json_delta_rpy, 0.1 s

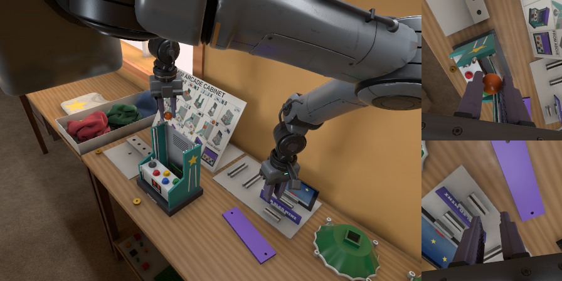R 404 -308 141, 0 0 -100, -90 44 0, 25. L 310 68 278, 1 -1 -100, 84 -54 1, 25. Base. Camera -122 -534 728, 58 55 -60, 71 -70 6

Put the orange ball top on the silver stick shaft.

{"left": {"position": {"x": -20.9, "y": -0.8, "z": -6.4}, "rotation": {"roll": 0.2, "pitch": -0.1, "yaw": 1.1}, "grip": 0.01}}
